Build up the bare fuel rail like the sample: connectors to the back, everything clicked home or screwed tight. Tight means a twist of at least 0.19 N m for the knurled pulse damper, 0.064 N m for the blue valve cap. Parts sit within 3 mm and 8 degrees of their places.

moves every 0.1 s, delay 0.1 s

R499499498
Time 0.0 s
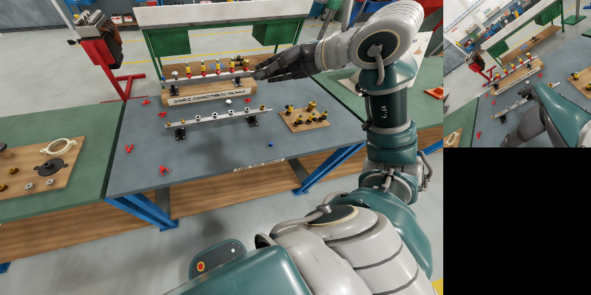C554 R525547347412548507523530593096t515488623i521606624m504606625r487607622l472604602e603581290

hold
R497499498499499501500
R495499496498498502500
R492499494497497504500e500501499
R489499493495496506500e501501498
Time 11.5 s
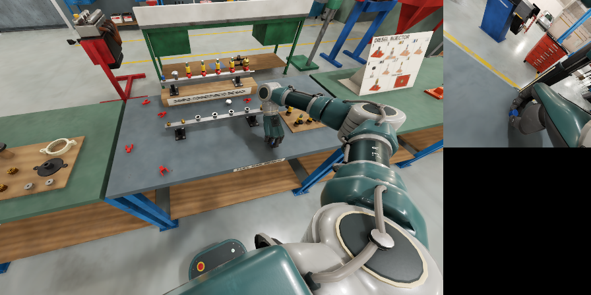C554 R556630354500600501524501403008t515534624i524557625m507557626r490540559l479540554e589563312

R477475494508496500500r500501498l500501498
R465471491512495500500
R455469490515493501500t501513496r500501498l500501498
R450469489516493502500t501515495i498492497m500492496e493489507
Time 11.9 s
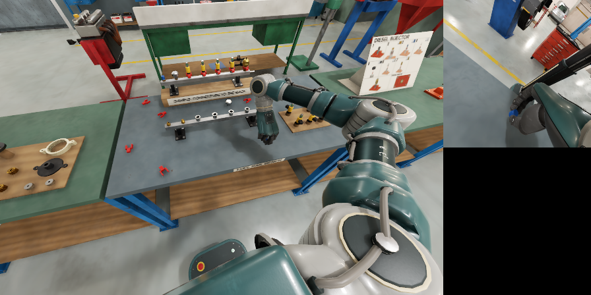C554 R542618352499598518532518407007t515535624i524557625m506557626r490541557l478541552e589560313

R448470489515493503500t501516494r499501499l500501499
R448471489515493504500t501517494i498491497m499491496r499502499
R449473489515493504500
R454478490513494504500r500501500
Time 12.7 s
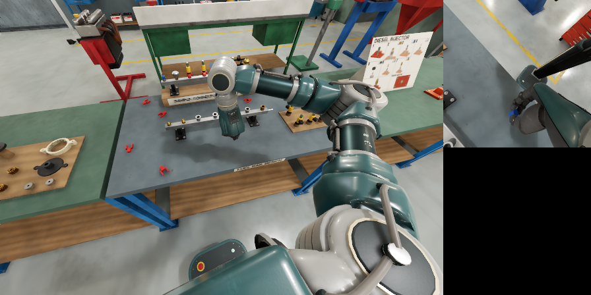C554 R507601348485586549543550425007t515535624i524557626m505557625r490543556l478542551e576556322

R498499498
hold
hold
B503502498
B511508493
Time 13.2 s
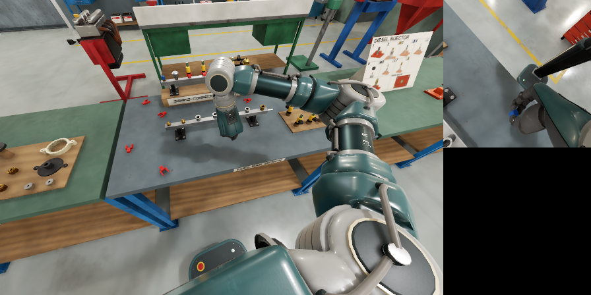C554 R506601347485585550543551425007t515535624i524557626m505557625r490543556l478542551e576556322

B523516486
B534523480
B542528476
B546531474
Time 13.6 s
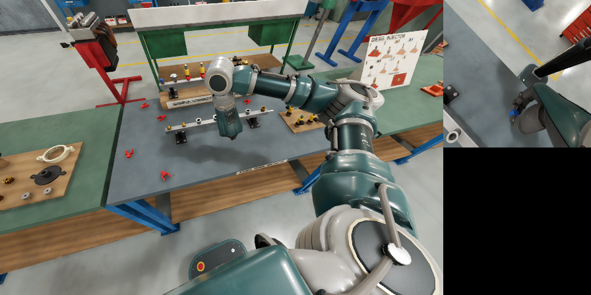C554 R506601348485585550543551425007t515535624i524557626m505557625r490543556l478542551e573556324

B545531473
B541527475
B533522480
B523515486
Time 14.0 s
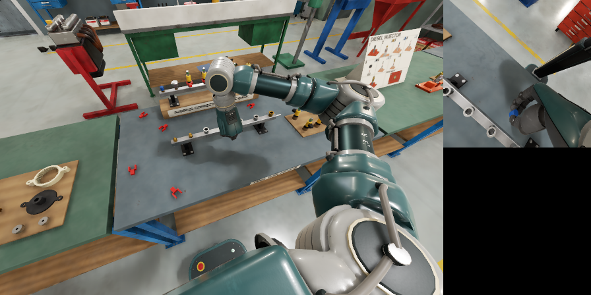C554 R507601347485586550543551425007t515535624i524557626m505557625r490543556l478542551e576556322

B511507493
hold
hold
hold
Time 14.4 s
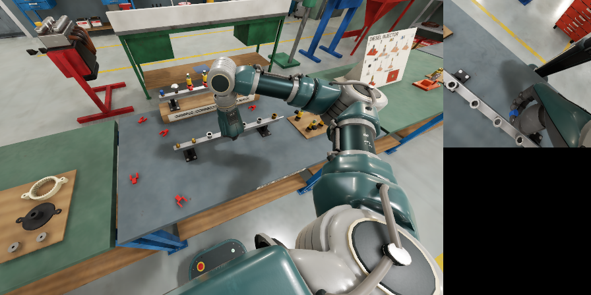C554 R507601347485585550543551425007t515535624i524557626m505557625r490543556l478542551e577556321

hold
hold
hold
hold
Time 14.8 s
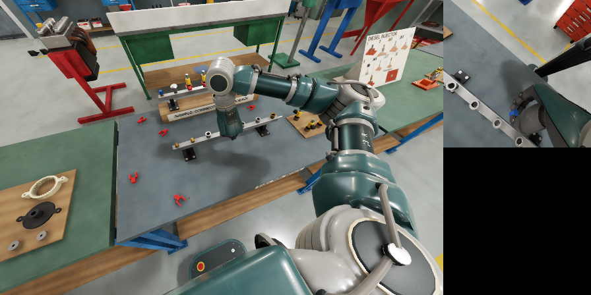C554 R506601347485586550543551425007t515535624i524557626m505557625r490543556l478542551e576556322

hold
R496498498499500500500
R491496498498500499500e491492505
R482495498495499498500e481484510
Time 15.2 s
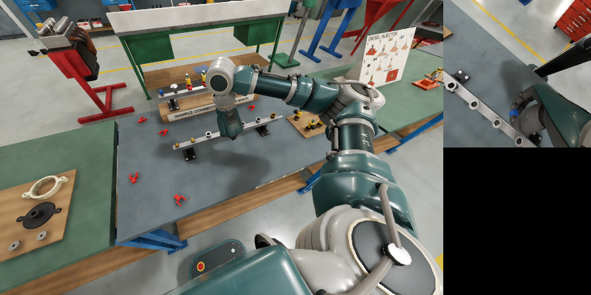C554 R505600347485586549543550425007t515535624i524557626m505557625r490543556l478542551e574554323

R472494496492498497500
R461496495489498496500
R453499494487498495500
R448500494486498495500
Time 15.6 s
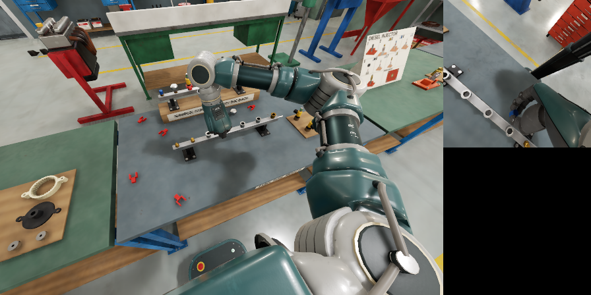C554 R492599346488593536547537420007t515535624i524557626m505557625r490543556l478542551e556551330

R446501494486498495500
R446503494486499495500
R449504494486499495500t500516495i498490496m500492496
R456506495488499496500
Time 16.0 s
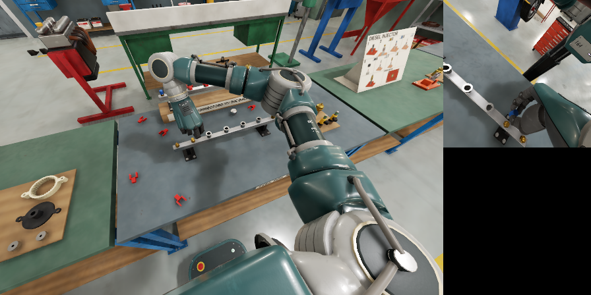C554 R470600343495599514551514415007t515535624i524557626m505557625r490543556l478542551e528554332

R464507496491499497500
R476508496494499498500
R487507497497499499500
R495506499499500499500
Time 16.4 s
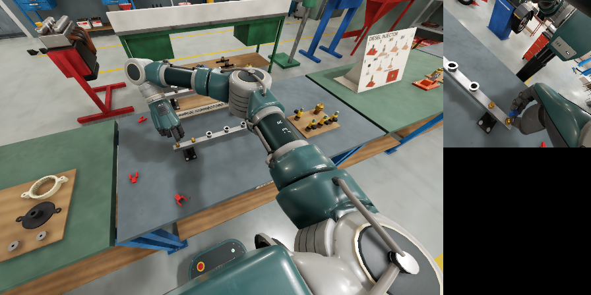C554 R457604341500600501553501415007t514535624i524556625m506557625r490543556l478542551e513551329

R498504499
hold
R499501498
R500501499t502517494
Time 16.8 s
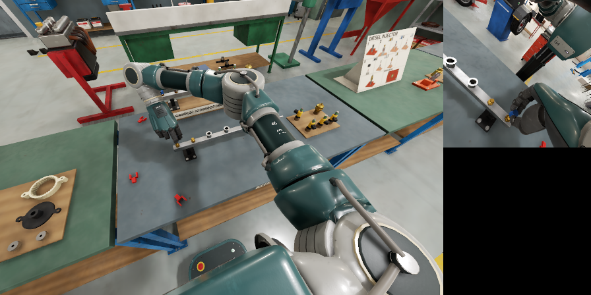C554 R456605341500600500552500415007t514535624i524556625m506557625r490543556l478542551e512552328

R500501499
hold
R499500498
hold
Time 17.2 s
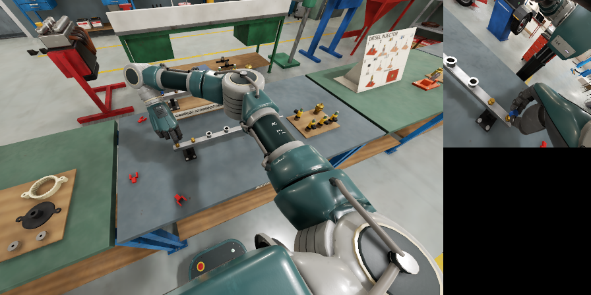C554 R456606341500600500552500415006t514535624i524556625m506557625r490543556l478542551e512552328

hold
R499502498498500500500e495497499
R498505498497500499500
R496508498496500498500e485499496
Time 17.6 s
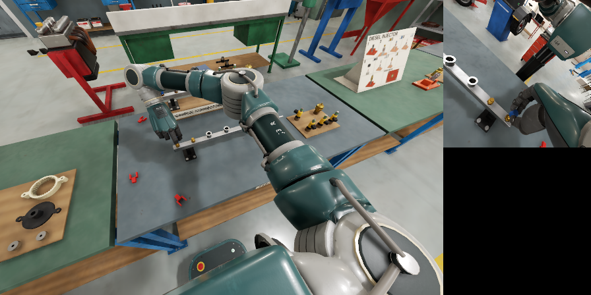C554 R455607341501600498552498415006t514535624i524556625m506557625r490543556l478542551e510551328

R496511497495500497500e483499494
R497509498
R498507498
R500505498t503516494
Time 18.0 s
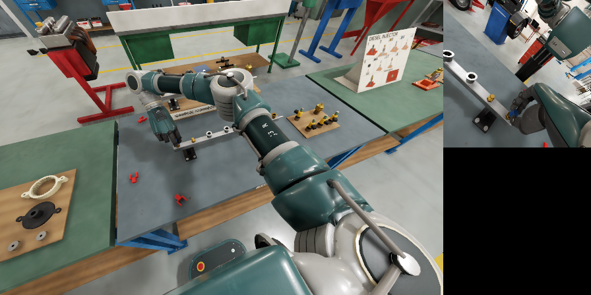C554 R454611340503600493552492415006t514535624i524556625m506557625r490543556l478542551e506552326

R500504498500502500500
R500503498500511500500
R500503498500523500500
R500503497501537501500e531505510
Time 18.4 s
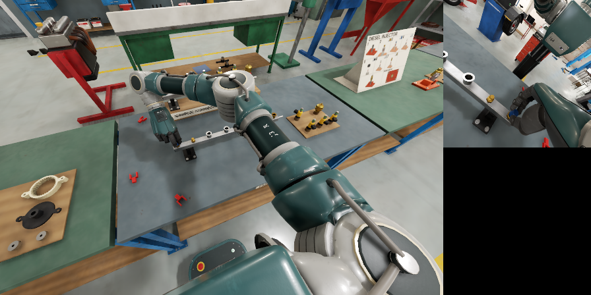C554 R454611340502600493537492407006t515535624i524556625m506556625r490543556l478542551e509553328

R501503497501548501500
R501503496500553501500m500494498e558503510
R501504495500555501500e562500507
R501504495500555500500e563499502
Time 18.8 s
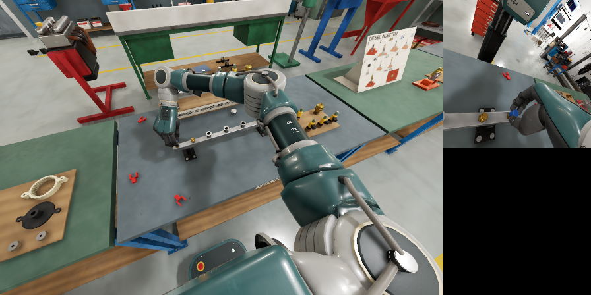C554 R454612340497600495464494407007t515534624i524555625m506555624r490543556l478542551e532553332

R500504494499554500500e558496498
R500504494499552501500e551492495
R500504494500550501500e542483493
R500504494500542500500e529477493
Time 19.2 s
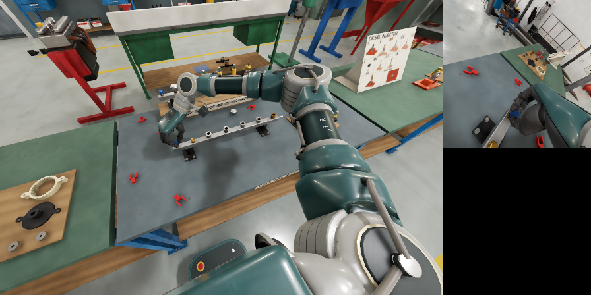C554 R453611340493600499409493458007t513533624i524554624m506556625r490543556l478542551e553548330

R500504494500533500500e514478495
R500504495500528500500t506519494i498495498e504469495
R500504496500526500500e494458494
R501504496500524500500e489459493
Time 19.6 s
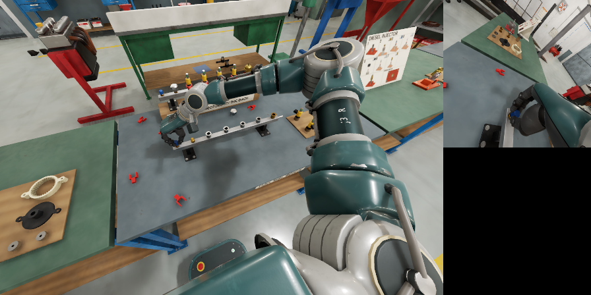C554 R453611340493600502400493501006t514534624i523553624m506557625r490543556l478542551e555532328

R501504496500522500500e490473495
R501504496499520500500t504517494m500491496e497494499
R500504496499519500500e505513503
R499503495500519500500e508525505
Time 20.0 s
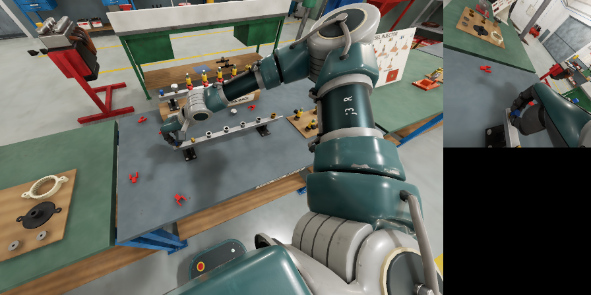C554 R454611340493600503405492531006t514535624i523554624m506558626r490543556l478542551e554528327

R499503495500522500500e506532506
R499503496500532500500e497532507
R499503496500543500500e481524508
R498503497501550500500e462514508
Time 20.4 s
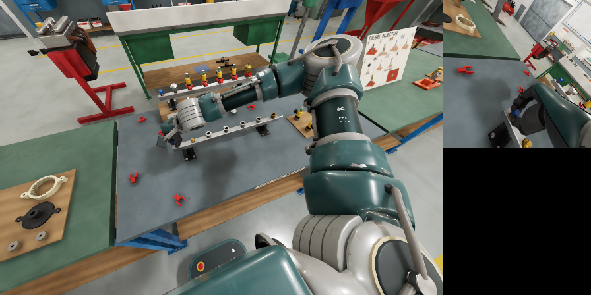C554 R453611340495600505429493570006t514536624i523555625m506559626r490543556l478542551e552538329

R498502497501553500500
R498502498501555500500e444508504
R498502498501555500500e442503500
R499501499501554500500e445504496
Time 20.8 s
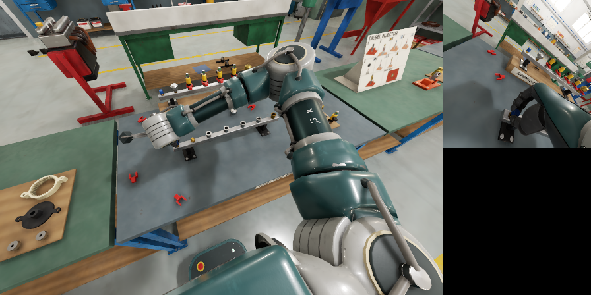C554 R453612340500600507501493600006t515536624i523555625m506558626r490543556l478542551e530541331

R499501499501554499500t504515495i499492497m499489495e447502492
R499501499500555499500e452502490
R500501499501554500500e454492486
R500500499501545500500e463487486
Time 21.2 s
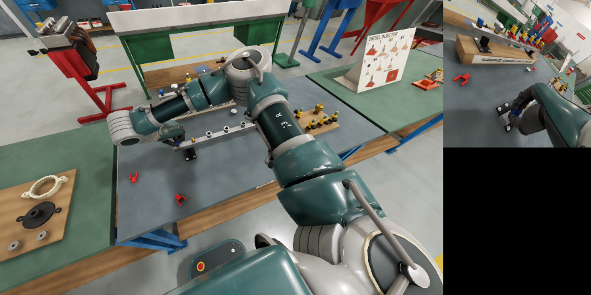C554 R454612340505600504572493569006t516535624i524555625m505557625r490543556l478542551e510540327

R499499499501534500500e476494490
R500500499500520500500t501515495
R500500498e494501498
Re496497498
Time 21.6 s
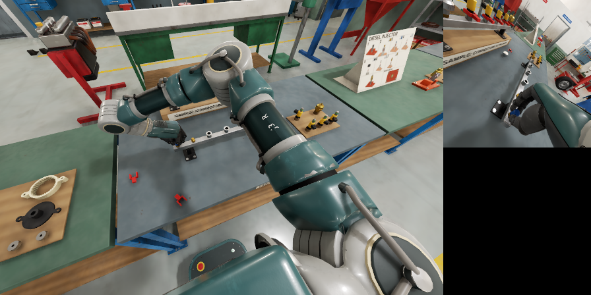C554 R454612340507600502591493542006t516535624i524555625m505557625r490543556l478542551e504538324

R499500498500500500500
hold
Rt500513496i498493498m500492497
R500500498500498500500t500506499i499497499m500497499
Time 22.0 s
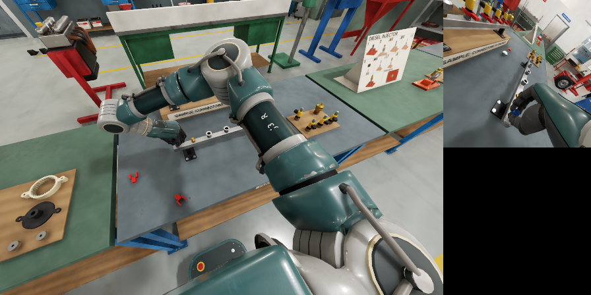C554 R453612340507600502591493542006t516535624i524555625m505557625r490543556l478542551e503537324

R500500498500496500500t500499500i500500499m500500499
R500500498500493500500i500501500m500501500
R500500498500489500500t500498500i500501500m500501500
R500500498500483500500t500498500i500502500m500502500
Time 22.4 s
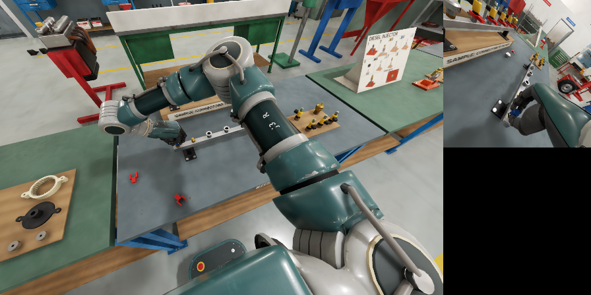C554 R454612340506600503586493551010t516533624i524558625m505559625r490543556l478542551e505536325

R500500498500475500500t500496500i500505500m500505500
R500500498499462500500t499494500i500509500m500509500r500500503l500500503
R501500498499451500500i500509500m501506500r500499504l501498505e532482506
R502500498499445500500i500504500r500497507l501497506
